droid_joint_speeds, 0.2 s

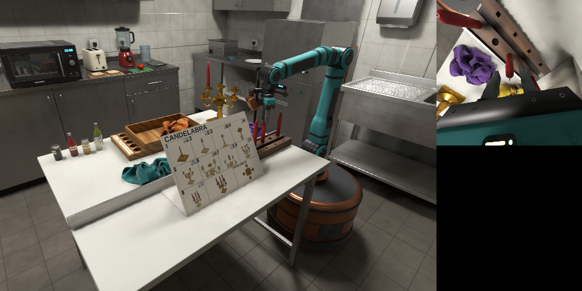R joints -72 -10 108 0 81 25, 210 471 171, 0 0 -100, -73 68 0, 40. Base. Camera -337 1586 663, 53 -70 -47, -79 -61 2

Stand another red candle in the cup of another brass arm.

[0.00, 0.02, 0.11, 0.00, -0.13, 0.00, 0.64, 0.000, 0.000, 0.00]
